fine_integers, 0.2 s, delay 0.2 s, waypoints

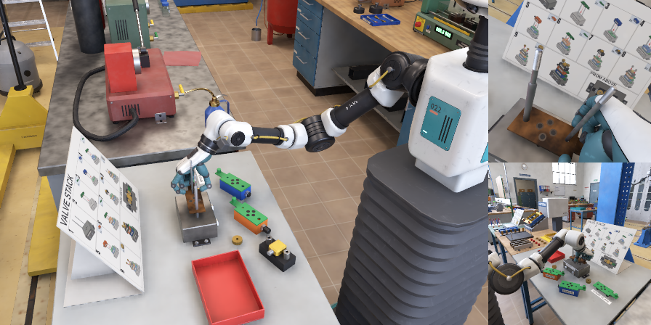R 542 -401 906, 6 25 -97, 97 -23 0, 25, tips 16 18 108, 17 74 108, 6 44 69, -10 41 61, -21 40 55. Base. Camera 906 539 1725, -41 -71 -58, -88 48 2
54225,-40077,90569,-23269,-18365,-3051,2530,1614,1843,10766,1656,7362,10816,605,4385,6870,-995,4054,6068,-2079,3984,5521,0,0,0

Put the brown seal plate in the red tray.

54249,-40119,94866,-23140,-18395,-3135,1099,1702,3051,10358,1874,6068,10288,604,4386,6655,-996,4105,5802,-2087,3981,5389,-8,-46,-7
